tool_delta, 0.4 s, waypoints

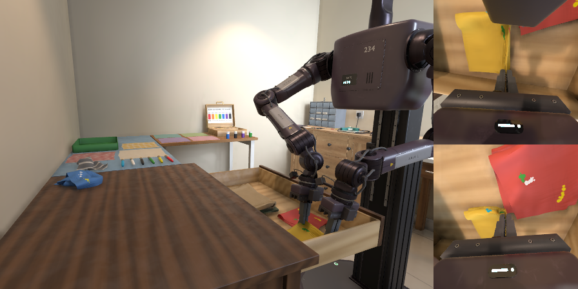R 305 405 791, -12 98 -16, 91 18 38, 2. L 350 406 690, -20 98 4, 91 17 38, 3. Base. Camera 451, 0 17 99, 100 0 0

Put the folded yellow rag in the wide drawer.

R500509501500500500518 L500509501500500500517 B500500500
